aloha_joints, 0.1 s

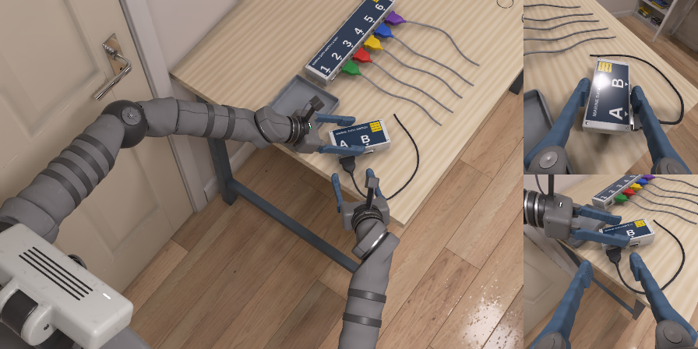R joints 35 19 -31 85 -140 60 -42, 699 -42 89, 57 65 -50, 75 -66 0, 63. L joints 81 17 -119 56 16 -2 -92, 810 45 47, 69 -50 -52, -58 -81 1, 69. Camera 56 -461 1588, 31 35 -89, 66 -74 -6
[1.409, 0.296, -2.080, 0.971, 0.278, -0.034, -1.609, 0.55, 0.606, 0.327, -0.533, 1.488, -2.445, 1.040, -0.725, 0.51]

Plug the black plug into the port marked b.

[1.385, 0.296, -2.060, 0.892, 0.200, 0.129, -1.682, 0.48, 0.623, 0.288, -0.545, 1.425, -2.450, 1.009, -0.736, 0.51]
